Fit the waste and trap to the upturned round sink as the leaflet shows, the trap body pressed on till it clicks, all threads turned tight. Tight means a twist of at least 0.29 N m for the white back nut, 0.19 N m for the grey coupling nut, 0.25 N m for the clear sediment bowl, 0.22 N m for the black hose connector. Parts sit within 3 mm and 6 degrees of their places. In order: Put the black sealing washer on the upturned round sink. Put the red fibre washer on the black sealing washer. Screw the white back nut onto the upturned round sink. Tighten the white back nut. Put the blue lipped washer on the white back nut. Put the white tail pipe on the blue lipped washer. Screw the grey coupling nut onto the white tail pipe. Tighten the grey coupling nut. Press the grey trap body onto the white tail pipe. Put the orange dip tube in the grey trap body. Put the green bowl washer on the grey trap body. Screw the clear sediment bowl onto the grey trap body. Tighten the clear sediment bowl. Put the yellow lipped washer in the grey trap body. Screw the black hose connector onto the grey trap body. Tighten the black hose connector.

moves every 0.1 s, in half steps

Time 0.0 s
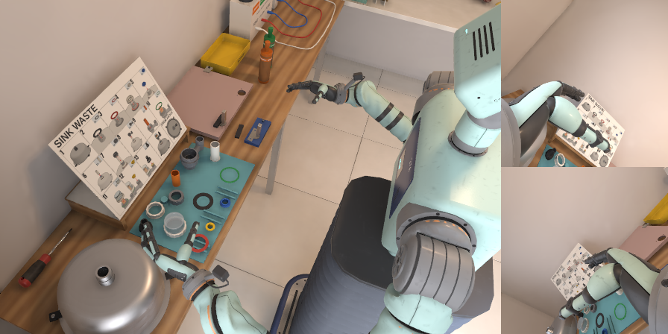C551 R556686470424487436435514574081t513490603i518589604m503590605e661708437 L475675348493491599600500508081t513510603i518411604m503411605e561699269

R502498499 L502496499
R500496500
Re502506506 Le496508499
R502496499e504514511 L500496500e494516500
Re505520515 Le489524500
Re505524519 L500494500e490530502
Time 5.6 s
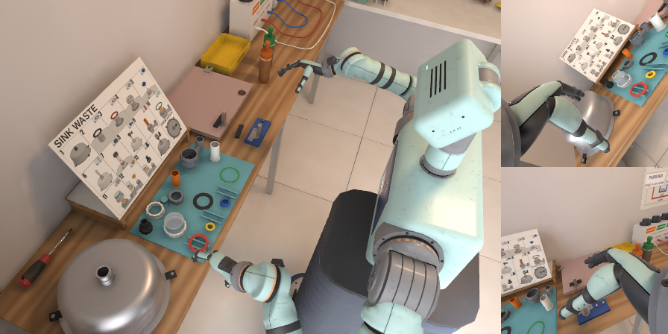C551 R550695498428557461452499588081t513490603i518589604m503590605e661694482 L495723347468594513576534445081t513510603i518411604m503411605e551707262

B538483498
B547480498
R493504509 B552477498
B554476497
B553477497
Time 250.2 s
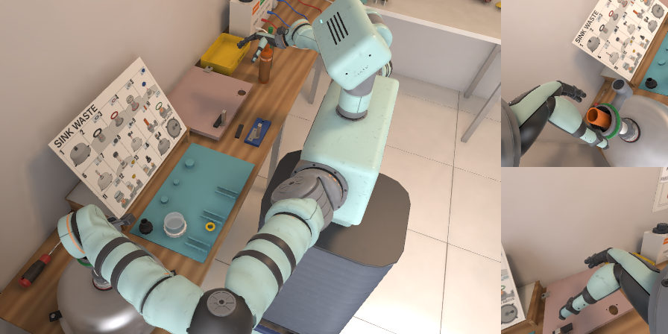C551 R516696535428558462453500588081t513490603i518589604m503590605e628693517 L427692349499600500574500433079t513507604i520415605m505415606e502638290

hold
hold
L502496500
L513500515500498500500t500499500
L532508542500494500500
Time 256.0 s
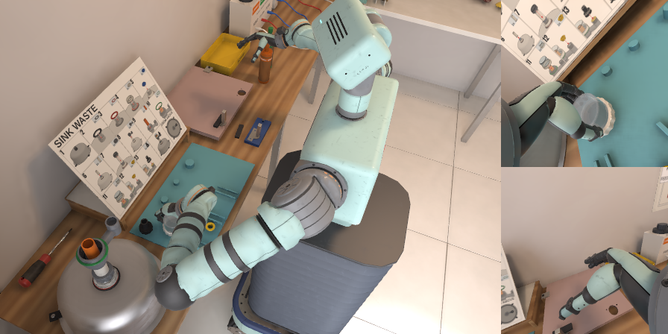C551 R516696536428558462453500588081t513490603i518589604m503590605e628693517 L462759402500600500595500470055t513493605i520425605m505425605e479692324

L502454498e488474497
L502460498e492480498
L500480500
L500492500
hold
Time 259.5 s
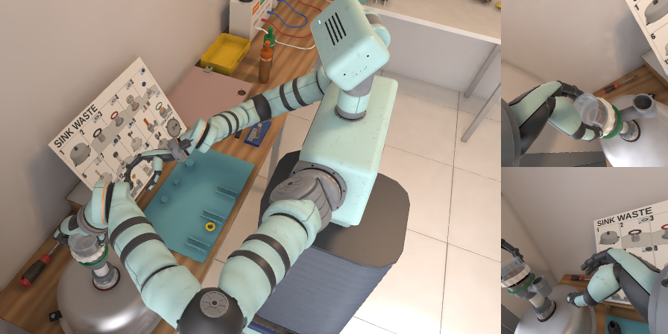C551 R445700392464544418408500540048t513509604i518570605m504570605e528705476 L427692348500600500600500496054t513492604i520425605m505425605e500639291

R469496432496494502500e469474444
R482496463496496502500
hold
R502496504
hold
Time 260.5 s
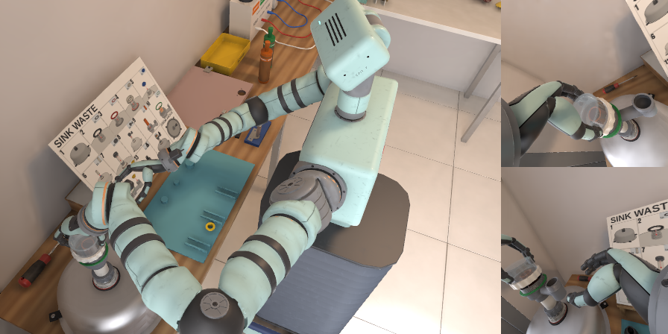C551 R442700385466542416407500538048t513509604i518570605m504570605e524702468 L428692348500600500600500496054t513492604i520425605m505425605e500639291

R504496502
L504496502
hold
R497504488e490488491 L504498502
R488516463e479472477 L504504504
R479524445e472460461 L504510502
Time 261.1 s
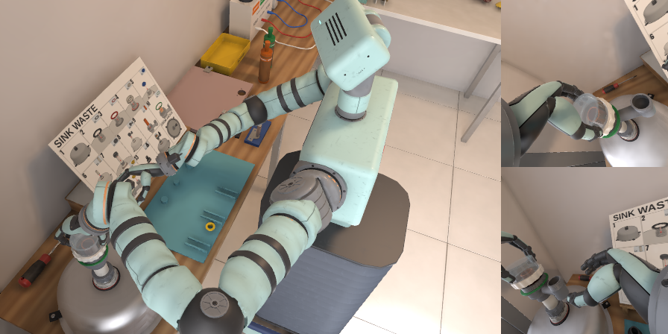C551 R440702381466542416407500538048t513509604i518570605m504570605e522699466 L428692349500600500600500496054t513492604i520425605m505425605e499640291

R473530437e473456445 L502508500
R477528443e477458443 L502504500
R486518457e484464453 L504504502
R493508476e492476470 L504502502
Re495488486
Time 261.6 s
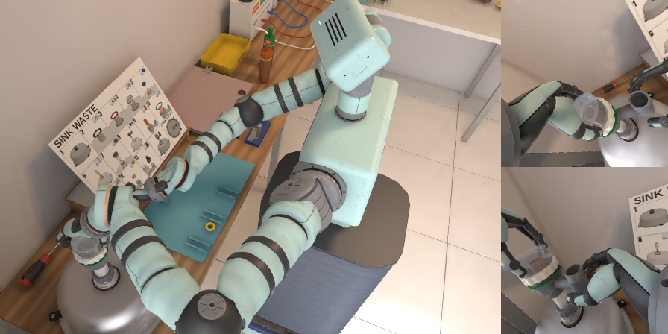C551 R435709367466542416407500538048t513509604i518570605m504570605e517690454 L428694349500600500600500496054t513492604i520425605m505425605e499640291

hold
hold
hold
Rt500505500i500495500m500495500
hold
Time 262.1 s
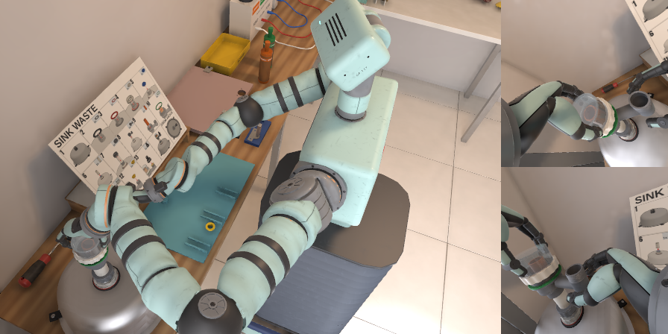C551 R434709367466542416407500538044t513511604i518568606m504568605e517689454 L428694349500600500600500496054t512492604i520425605m505425605e499640291

Rt500505500i500495500
Rt500504500i500495500m500496500
Rt500504500i500495500m500496500
Rt500504500i500494500m500496500
Rt500504500i500494500m500496500
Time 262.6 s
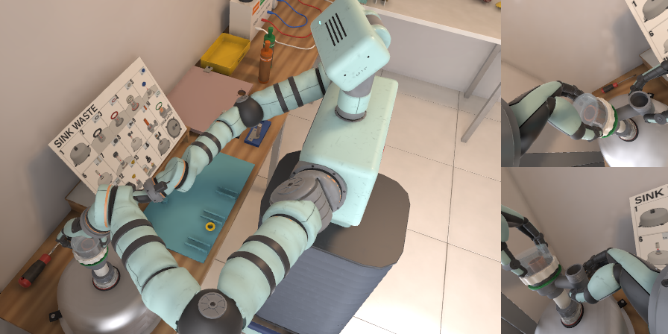C551 R434709367466542416407500538033t513516604i518561606m504562605e517689454 L428694349500600500600500496054t512492604i520425605m505425605e499640291

Rt500504500i500494500m500496500
Rt500499500i500494500m500496500
Ri500494500m500496500
Ri500499500m500496501
Rm500496500 Lt502483498m500509500
Ri500501499m500495500
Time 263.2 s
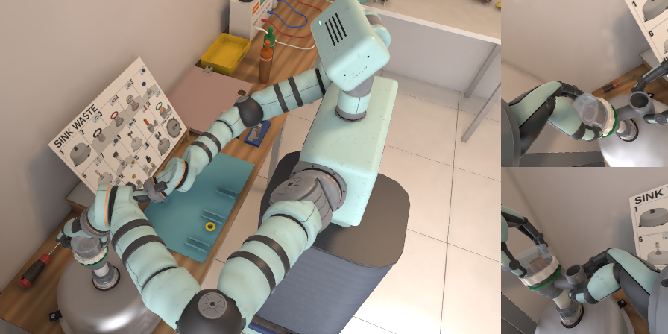C551 R434709368466542416408500538028t513515605i518555606m504555606e517689454 L428694349500600500600500496054t512492604i520425605m505425605e499640291

Rt500507499i500493498m500499499
Rt500514497i500489497m500497498
Rt501519496i499487497m500496498
Rm500495498 L504500500500504500500
Ri499488496 L504500500500514502500
Rt501512498i500491497m500496499 L504500500502530500500
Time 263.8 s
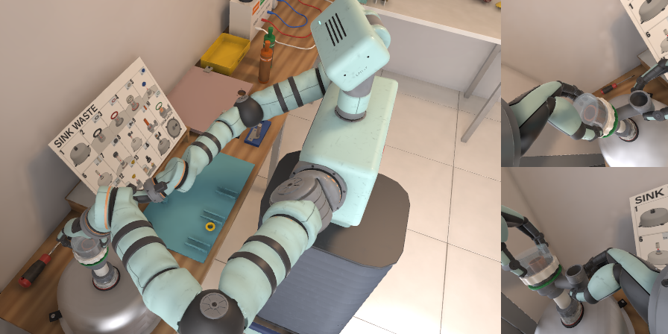C551 R434709367466542416407500538024t513517604i517553606m503555605e517689454 L428694349499600500600501491054t513492604i520425605m505425605e500640290

L504502500502550498500
L502502500500568500500
L502502498500582500500
L500500498500590500500
L498500498502592500500
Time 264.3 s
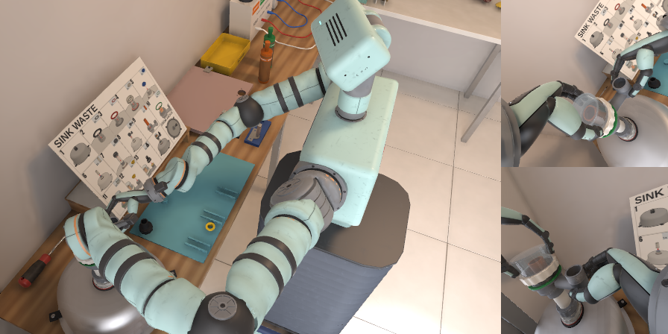C551 R435709367466542416407500538024t513517605i518552605m503555605e517689454 L428695348500600501573500432054t514492604i520425605m505425605e502639289

L500500500502592500500
L500500500500592500500
L500498502500594500500
L502498502500594498500e431546549
L502498502500588498500
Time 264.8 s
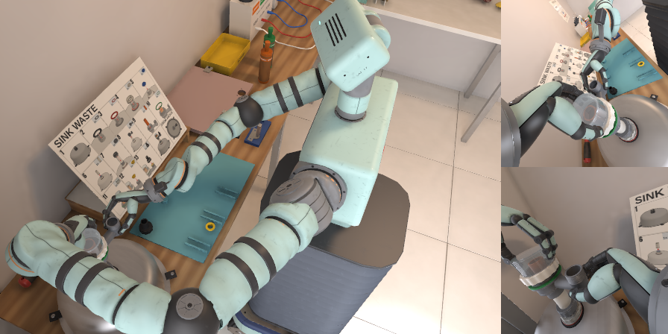C551 R434709367466542416408500538024t513516605i518552605m503554605e517689454 L427695348501600501494501400054t514492604i520425605m505425606e489650297

L502496504500578500500e439554559
L502498502500556500500t499483498m501509499e455566550
L502498500500526500500
Rt500514497 L504498500
hold
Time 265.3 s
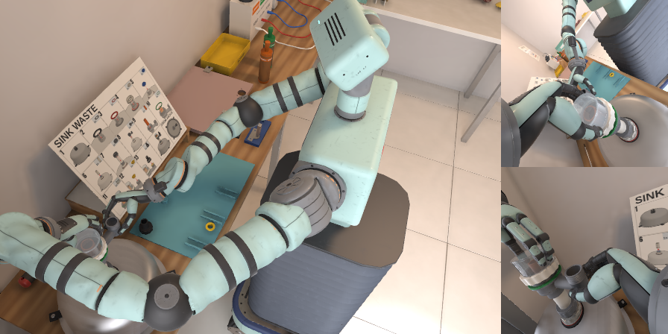C551 R434709367466542416407500538024t513516605i518552605m503554605e517689454 L427695348501600501454501411054t513492604i520425605m505425606e481660305

Rm500497499
L504498502t500491499i499505500m500505499
Rt501513498 L504496504498498502500t500499500i500501500m500501500
L506496506498496504500t500501500i500499500m500499500
L506496504500492502500t500501500i500498500m500498500
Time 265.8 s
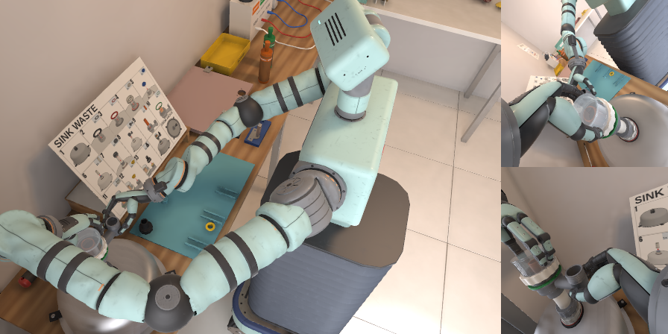C551 R434709368466542416408500538024t513517605i518552605m503554605e517689454 L427695349500600500456500410057t512495604i520425605m505425606e481660305

L504496502500480500500t500501500i500497500m500497500
L502496500500462500500t501501500i500496500m500497500
L504496500500442500500t501509500i500492500m500492500
L504496500500422500500i500495500m500495500
L504496500502412502500t500506500i500499500m500498500
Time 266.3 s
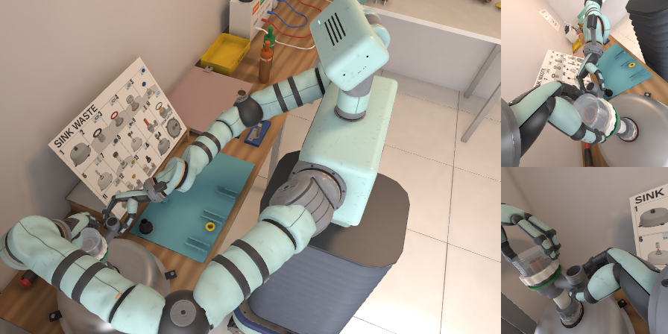C551 R434709367466542416407500538024t513517605i518552605m503554605e517689454 L427695349501600499499499400072t513502604i520417605m505418606e489657296

L504496500502408502500
L504496500500408500500i500501500
L502496502500408500500
L502496502502408502500
L504496502502408502500
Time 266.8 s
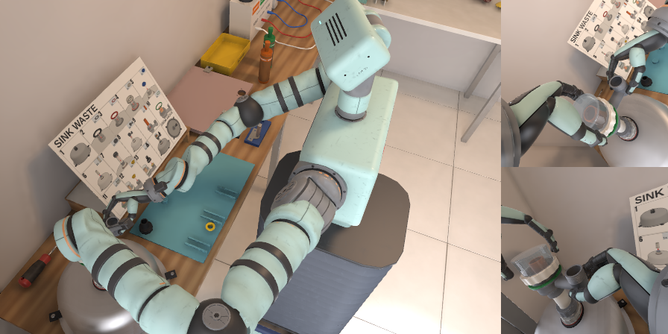C551 R434709367466542416407500538024t513516605i518552605m503554605e517689454 L427695349501600499577499436072t513504604i520418605m505419606e502643289

L504496502500406502500
L504496502500406502500
L502496502500408502500
L500496500498406500500
L500496500498406500500
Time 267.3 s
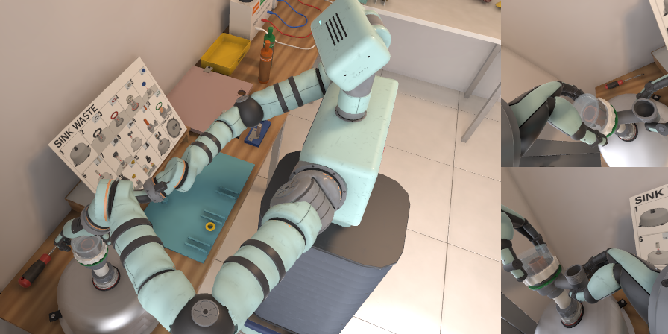C551 R434709367466542416407500538024t513517605i518552605m503554605e517689454 L427695349501600501598499519072t513504604i520418605m505419606e495647292

L502496502496406502500
L504494502496414502500
L502494502496426500500
L502494502496446500500
L504494502498474500500
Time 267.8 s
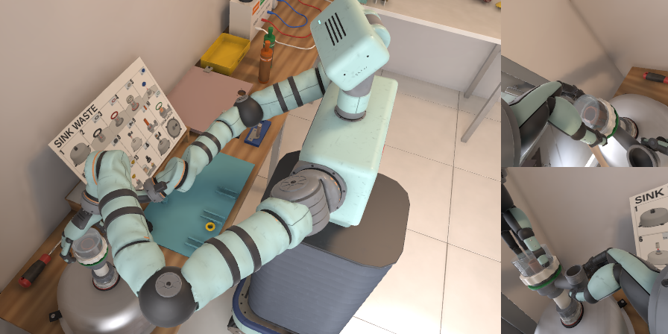C551 R434709367466542416407500538024t513516605i518552605m503554605e517689454 L427695349500600500560500580072t513504604i520418605m505419606e482650304

L504496500
hold
L504496502498500500500
hold
L502496502
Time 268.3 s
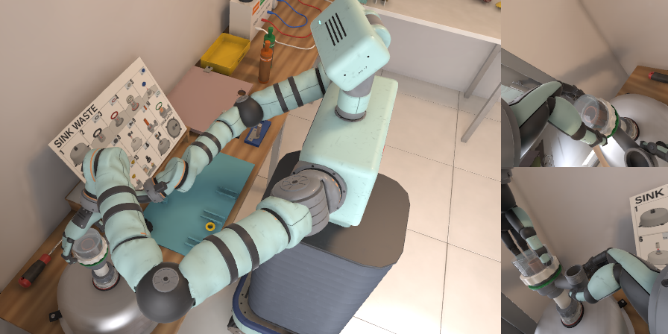C551 R434709367466542416407500538024t513517605i518552605m503554605e517689454 L427694349500600500557500582072t513504604i520418605m505419606e481650305

hold
Lt500496501i500502500m500501500
Lt500493501i500505500m500504500
Lt500494500
Li500504500m500504500
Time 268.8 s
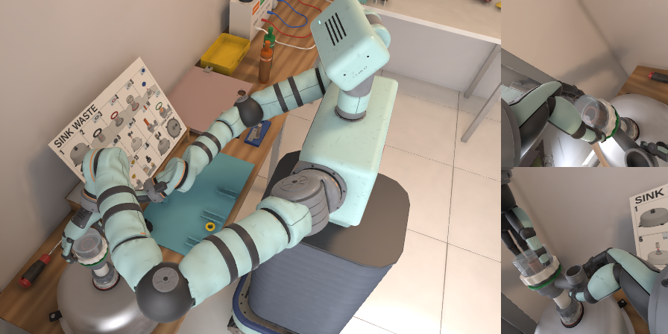C551 R434709367466542416407500538024t513517605i518552605m503554605e517689454 L427694349500600500557500582064t513498605i520422605m505421606e481650305

Lt500497500i500505500m500505500
Lt500496500
Lt500495500i500505500m500505500
Lt500501500i500499500m500505500
Lt500501500i500499500m500502500
Lt500495500i500502500
Lt500487500i500506500m500503499
Lt500483499i499508500m500506499
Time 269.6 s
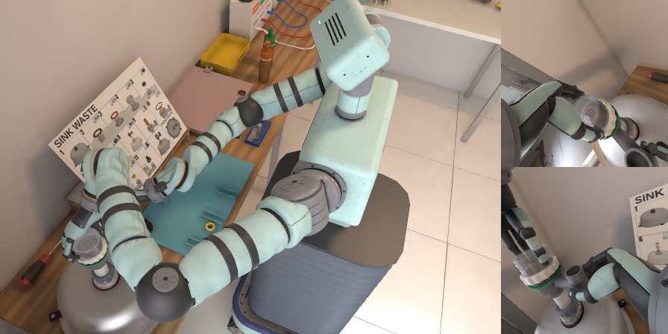C551 R434709367466542416407500538024t513516605i518552605m503554605e517689454 L427694349500600500557500582055t513495605i520427605m505427605e481650305

L504496502500502500500t500485500
L504496500500522500500t501485499i499508500m500507499
L504498500500544500500
L504498500500568500500
L504498500502586500500t500486499
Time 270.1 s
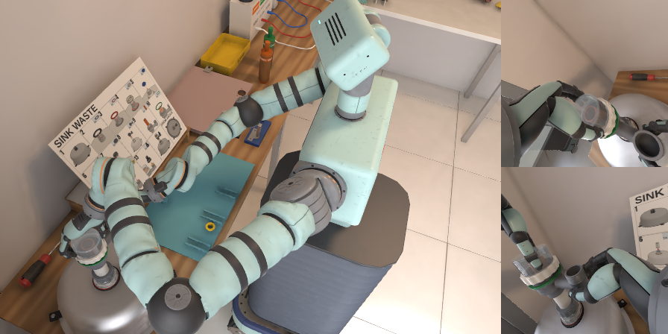C551 R434709367466542416407500538024t513516605i518552605m503554605e517689454 L427695349500600500580500560054t514494605i520427605m505427605e486651300

L504498500502594500500
L502498500500596500500
L502498502500598500500
L504498502502596500500
L502498500502596500500
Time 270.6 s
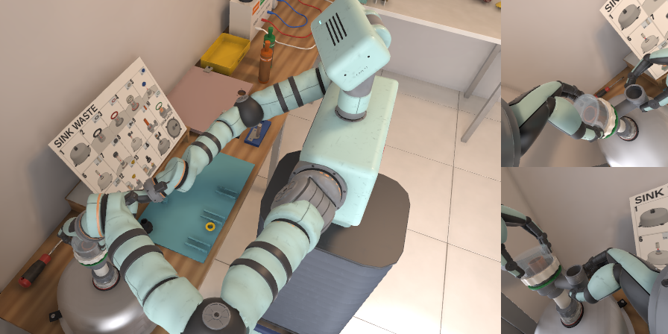C551 R434709367466542416407500538024t513516605i518552605m503554605e517689454 L427695349501600499594499466054t513494605i520427605m505427605e500644289

L502498500502596500500
L502498500502594500500
L502498500502594500500
L502498500502596500500
L502498502502596500500t498486499i500508500
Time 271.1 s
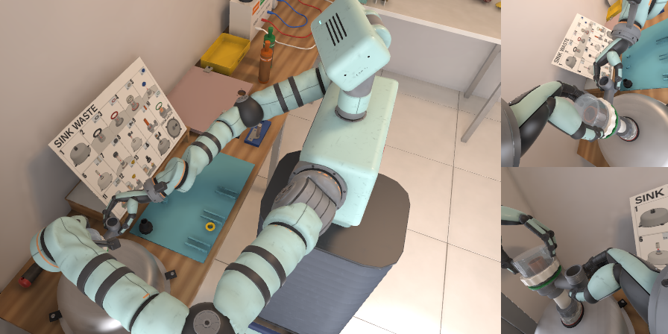C551 R434709367466542416407500538024t513516605i518552605m503554605e517689454 L427695349500600500539500408054t514494605i520427605m505427605e497652290

Rt500514497m501498499 L502498502500596498500
L504498502500596498500
Ri499491497 L504498504500586500500
Rt500513497 L502498504498568500500
L502496502498540500500
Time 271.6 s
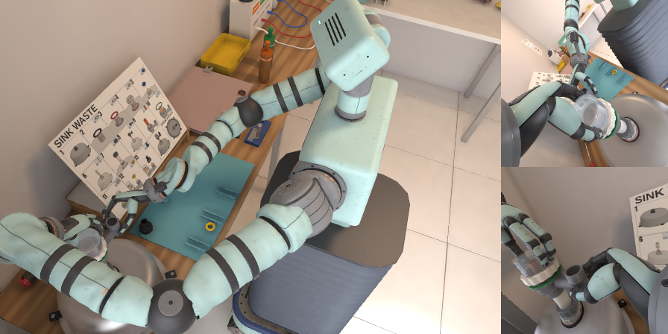C551 R434709367466542416408500538024t513517605i518553605m504555605e517689454 L427695349500600500457500410054t512494605i520427605m505427605e482662304

L504496500500516500500t501486499
hold
hold
hold
hold
L504496504
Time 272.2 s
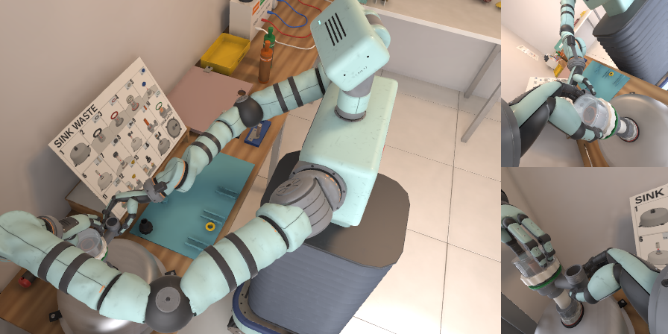C551 R434709367466542416408500538024t513517604i518552605m504555605e517689454 L427695349500600500454500411054t512494604i520427605m505427605e481662305

hold
hold
L504496502500498500500t502489500i499506500m500506500
L504496502500496500500t501496500i500502500m500502500
L504496502500492500500t500501500i500499500m500499500
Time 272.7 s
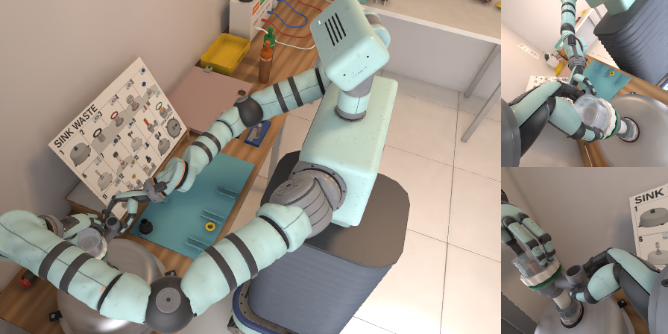C551 R434709367466542416408500538024t513517604i518553605m504555605e517689454 L427695349500600500456500410056t512495604i520427605m505427606e481662305

L504496500500486500500
L504498500500470500500t500501500i500498500m500498500
L504498502500450500500t500502500i500497500m500497500
L504496500500430500500t501505500i500495500m500495500
L504496500500416500500t501508500i500494500m500493500
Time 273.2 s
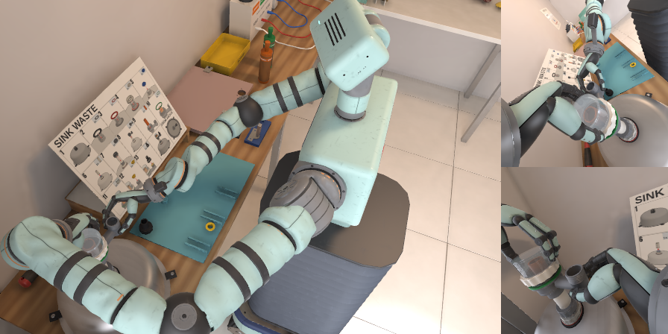C551 R434709367466542416407500538024t513517604i518553605m504555605e517689454 L427695349501600499501499400064t512499604i521422606m505422606e488660297

L504496500500408502500t501506500
L504496500502406502500t500502500
L504496502502408502500
L502496502500408502500t500499500
L502496502500408500500
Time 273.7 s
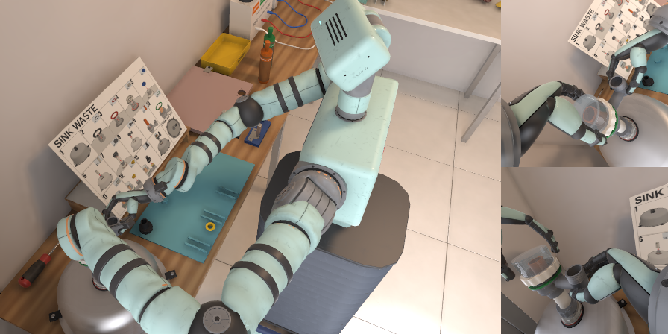C551 R434709367466542416407500538024t513517604i518553605m504555605e517689454 L427695349501600499578498437072t512503604i521419606m505418606e501646289

L504496502502408500500
L504496500500408502500
L502496500500406502500
L502496502500406502500
Rt502513498m500498500 L502496502498406502500
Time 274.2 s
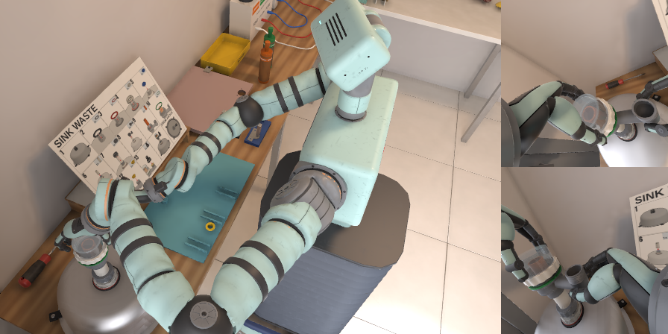C551 R434709367466542416407500538024t513517604i518553605m504555605e517689454 L427695349501600501599499512072t512503604i521419606m505418606e496648292

L502496502496406502500
L502496502496410500500
L502494502498420500500
L502494502496436502500
L504494502496464500500
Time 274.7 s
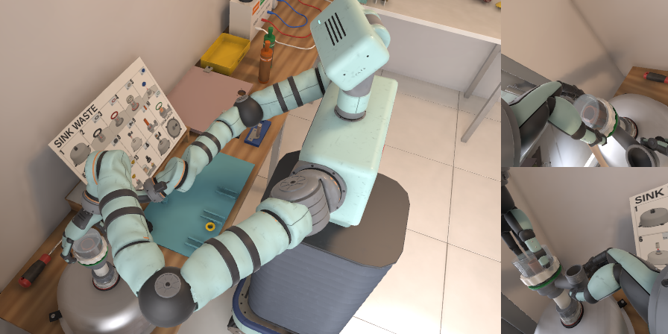C551 R434709367466542416407500538024t513517605i518553605m504555605e517689454 L427695349500600500559500580072t512503604i521419606m505418606e482651304

L504496502498488500500
L504496500
hold
Lt500497500i499502500m500502500
Lt500495500i499504500m500504500
Lt500495500i500504500
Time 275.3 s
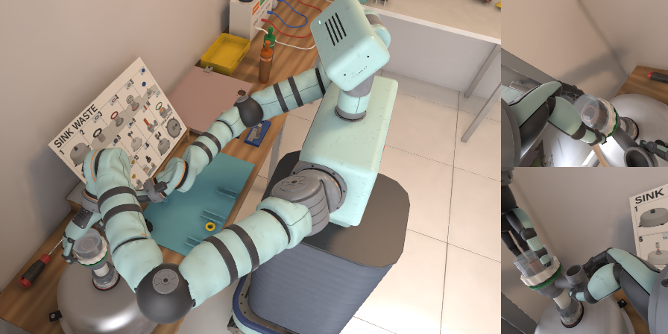C551 R434709367466542416407500538024t513517605i518553605m504555605e517689454 L427695349500600500558500582068t513500604i520421606m505420606e481651305

Lt500495500i500504500m500504500
Lt500495500i500504500m500505500
Lt500495500i500504500
Lt500495500i500504500m500505500
Lt500501500i500499500m500505500
Lt500496500i500501500m500502499
Lt500490500i500504500m500503499
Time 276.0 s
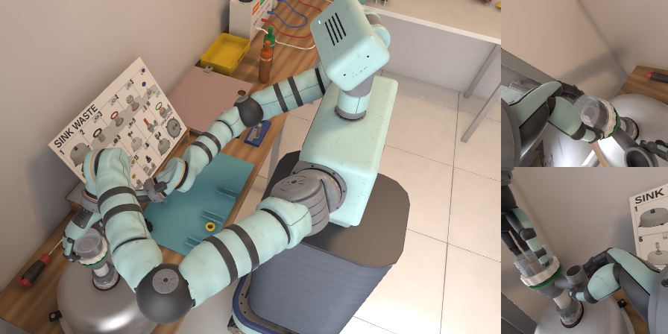C551 R434709367466542416407500538024t513517605i518553605m504555605e517689454 L427695349500600500558500582058t513496604i520425605m505426606e481651305

Lt501484499i500507500m500505499
Lm500506499
L502496500500504500500t501485499i499507500m500508499
L502496500500522500500i499508500
L504496500500546500500
L504498500500570500500
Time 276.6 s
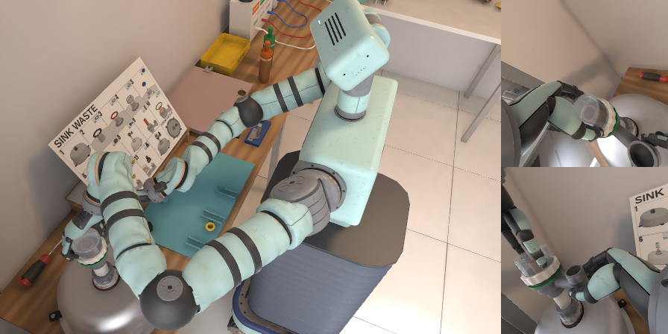C551 R434709367466542416407500538024t514517605i518553605m504555605e517689454 L427695349500600500567500574055t514494604i520426605m505426605e484652302

L504498500500586500500
L504498500500594500500
L502498500502598500500
L502498502502598500500
L504498502502596500500t499486499
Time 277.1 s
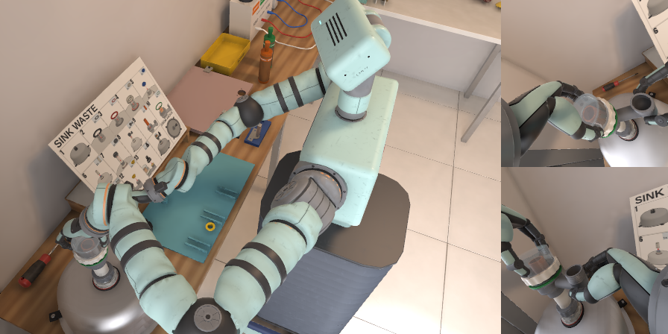C551 R435709367466542416407500538024t513517605i518553605m504555605e517689454 L427695349501600499600499499055t514493604i520426605m505426605e498647290

L502498500502596500500
L502498500502596500500
L502498500502594500500
L502496500502594500500
L502498502502596500500
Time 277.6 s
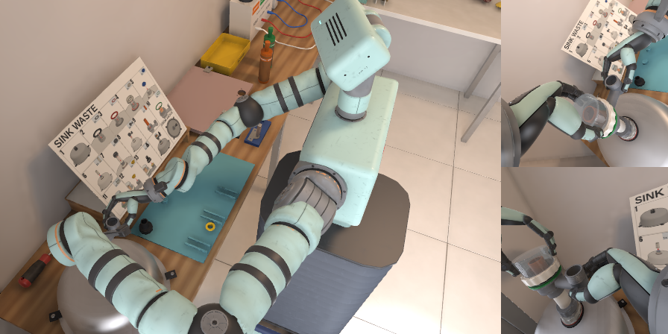C551 R434709367466542416407500538024t513517605i518553605m504555605e517689454 L427695349500600499554499416055t513493604i520426605m505426605e499650289

L502498502502596500500
L504496502500596500500
L504496504500594500500
L502496504500582498500
L502496502498566500500
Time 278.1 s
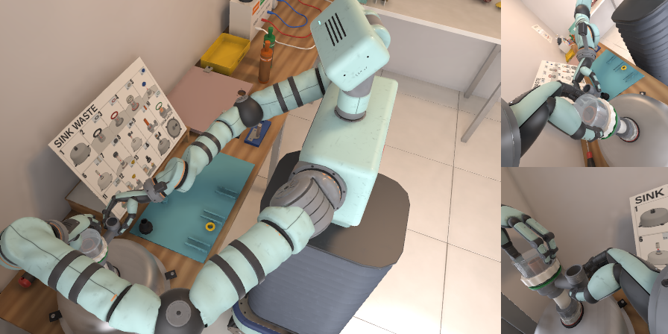C551 R434709367466542416407500538024t513517605i518553605m504555605e517689454 L427695349500600501470501405054t513494604i520427605m505426605e484663302

L504496502498538500500
hold
L506496500500502500500
hold
hold
